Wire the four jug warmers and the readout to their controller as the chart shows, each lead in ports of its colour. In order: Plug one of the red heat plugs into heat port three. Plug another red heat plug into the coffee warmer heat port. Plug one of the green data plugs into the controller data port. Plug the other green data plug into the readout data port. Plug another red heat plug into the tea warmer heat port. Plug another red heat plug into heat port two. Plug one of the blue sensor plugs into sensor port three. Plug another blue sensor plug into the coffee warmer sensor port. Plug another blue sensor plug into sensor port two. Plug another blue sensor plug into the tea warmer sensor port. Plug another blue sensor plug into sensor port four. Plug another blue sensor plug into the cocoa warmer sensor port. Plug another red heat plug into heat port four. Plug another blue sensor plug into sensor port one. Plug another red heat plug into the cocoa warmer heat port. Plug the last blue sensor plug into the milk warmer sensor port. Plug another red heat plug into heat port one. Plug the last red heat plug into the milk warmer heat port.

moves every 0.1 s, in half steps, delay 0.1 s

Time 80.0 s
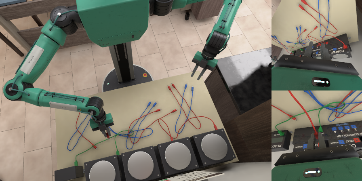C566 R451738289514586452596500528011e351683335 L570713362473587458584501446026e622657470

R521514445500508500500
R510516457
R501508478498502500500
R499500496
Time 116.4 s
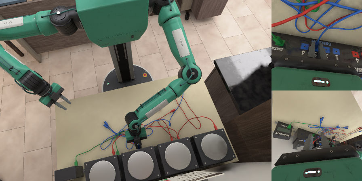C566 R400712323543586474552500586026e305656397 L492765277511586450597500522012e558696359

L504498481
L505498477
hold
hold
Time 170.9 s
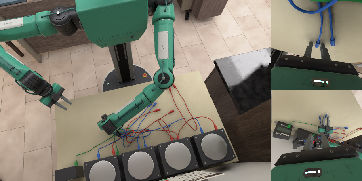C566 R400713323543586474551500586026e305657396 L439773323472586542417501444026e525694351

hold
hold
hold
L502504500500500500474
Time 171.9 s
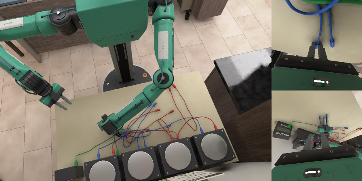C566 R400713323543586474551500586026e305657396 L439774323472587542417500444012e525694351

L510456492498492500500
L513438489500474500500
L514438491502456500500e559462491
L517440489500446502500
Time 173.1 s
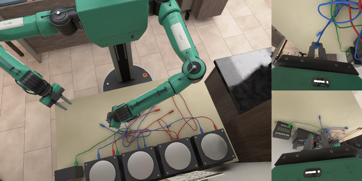C566 R400713323543586474551500586026e305657396 L450746312450587502495500400012e557671351

L530458478500444500500
L532464477500444500500
L532470475500444500500e506456501
L535478473500444500500e502466500
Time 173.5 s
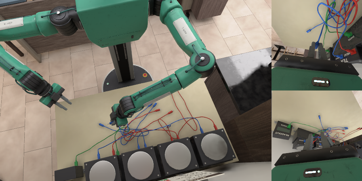C566 R400713323543586474551500586026e305657396 L457737306454587482536499407012e563660352

Re501504494 L537484472500444500500e502476500
L539494472500444500500e498492500
L540502470500442500500e500502500
L540506468500444500500e491508496
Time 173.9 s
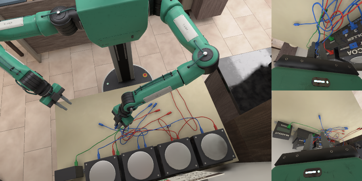C566 R400713323543586474551500586026e305657396 L464735300465587465571499429012e564654353

L542516469500444500500e491514496
L540520468500444500500
L538526470500446500500
L531536470498448500500
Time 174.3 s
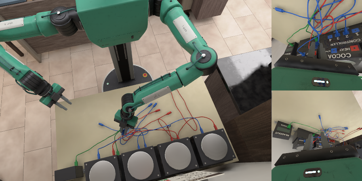C566 R400713323543586474551500586026e305657396 L473738292483587454593500464012e563657352

L528546469498450500500
L521554470500454500500e458542488
L516558473500458500500e455542490
L511554478498464500500e457544492
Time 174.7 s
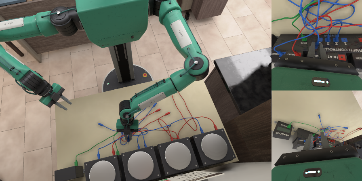C566 R400713323543586474551500586026e305657396 L479748285501587450600500501012e556665350

L508546483498472500500e464542496
L506524493498484500500e476520497
L504506499e492508500
Le496502499
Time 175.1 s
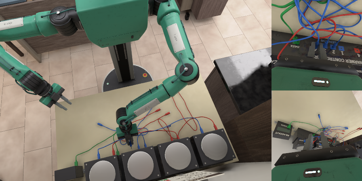C566 R400713323543586474551500586026e305657396 L480757281512586451597499522012e549672349

hold
hold
L503506488500502502500
L505516479
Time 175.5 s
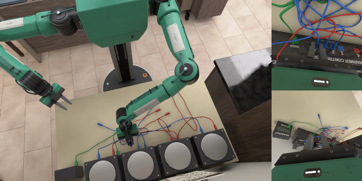C566 R400713323543586474551500586026e305657396 L480757281512586451597499522012e549672349

L506528485
L503532495
L502526500
L502512498
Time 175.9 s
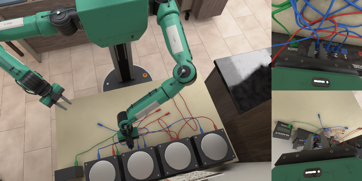C566 R400713323543586474551500586026e305657396 L481763277511586451598500522012e547677349

L504504493
L505500489
L506498485
L504498481
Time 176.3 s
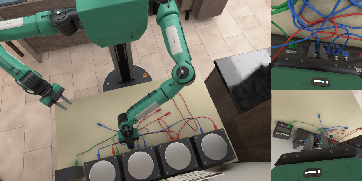C566 R400713323543586474551500586026e305657396 L481765276511587451598500522012e546678349

L504498481e488498497
L504498482e488498497
L504498482e490498498
Le498502502
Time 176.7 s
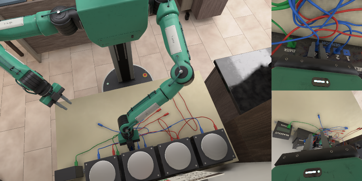C566 R400713323543586474551500586026e305657396 L482765274511587452598500522012e545678349

hold
hold
hold
hold
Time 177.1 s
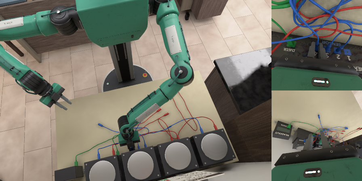C566 R400713323543586474551500586026e305657396 L482765273511587452598500522012e545678349

L500498498
L499498506
hold
hold
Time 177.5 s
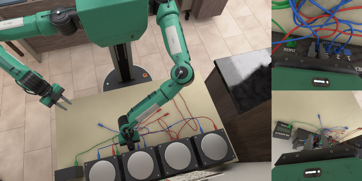C566 R400713323543586474551500586026e305657396 L482765273511586451598500522012e545678349

hold
L499496506500500502510
hold
hold
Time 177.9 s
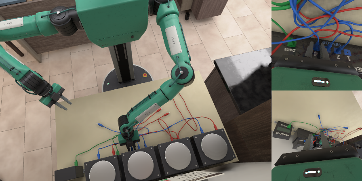C566 R400713323543586474551500586026e305657396 L482765274511586451598500522022e546678349

L502498502
L500488510498502500500
L497466524498504500500
L492452545500514500504e531464501
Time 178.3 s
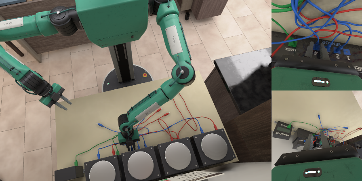C566 R400713323543586474551500586026e305657396 L482763275510586450598500521022e546678349

L487454565500534500500e544458504
L482458572500550500500e553460510
L475456566500556500500e549460511
L464448551502558500500e533456508
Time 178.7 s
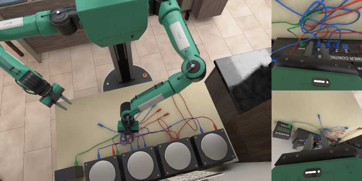C566 R400713323543586474551500586026e305657396 L478753288497586449600500494026e556669350

L457438537502560498500e516446502
Re501504494 L451428528500560500500e508442500
L449428525500560500500e502448500
Re501494494 L449430525500558500500e498450502
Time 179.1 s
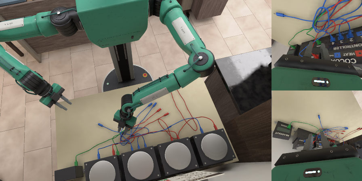C566 R400713323543586474551500586026e305658397 L468740295476586455588500452026e561658351

L451442528500558500500e490466498
L449456527502558500500e488484497
L450468523500558502500e485500494
L449492525500558500500
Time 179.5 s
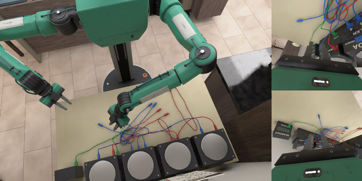C566 R400713323543586474551500586026e305656396 L457729300459586470559500420026e560650351

L449506525500560500500
L449524527500560500500
L451542528500558500500
L449554527500558502500
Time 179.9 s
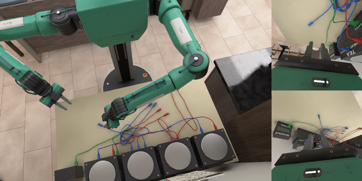C566 R400713323543586474551500586026e305657396 L445732305451587491519501402026e555658349

L449562527498558502500e438574492
L451566528498558500500e429568496
L453572526498556500500e422572501
L465568521498548500500e427562504
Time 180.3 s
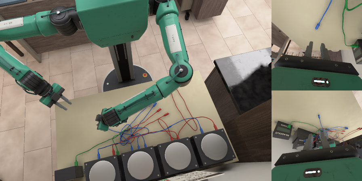C566 R400713323543586474551500586026e305657396 L434746310451586513476501403026e542674348

L483560512498534500500e443548505
L495540505498520500500e466532506
L501518504e483514502
hold
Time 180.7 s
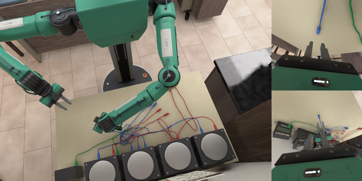C566 R400713323543586474551500586026e305657396 L430758312455586523455500411026e530685349

L502496502500500500500
hold
L502498502
L502514500
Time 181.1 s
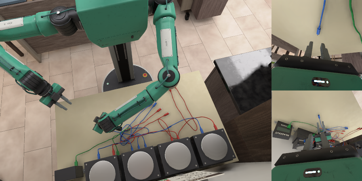C566 R400713323543586474551500586026e305657396 L430758312455586523455501411026e530685349

L502540500498498500500
L502558502
L502564500
L502554500e479530512
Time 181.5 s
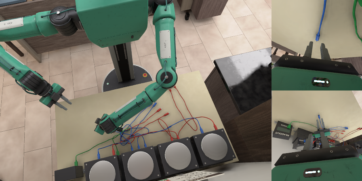C566 R400713323543586474551500586026e305657396 L430767312455587523455500411026e528690350

L502536502e484520509
L502518502e490510506
hold
hold
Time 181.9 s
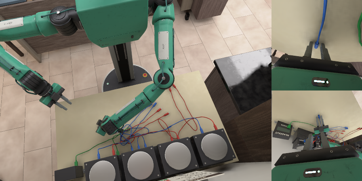C566 R400713323543586474551501586026e305657396 L430774312455586522455500410025e526694352

hold
hold
L502506502500498500474
hold
hold
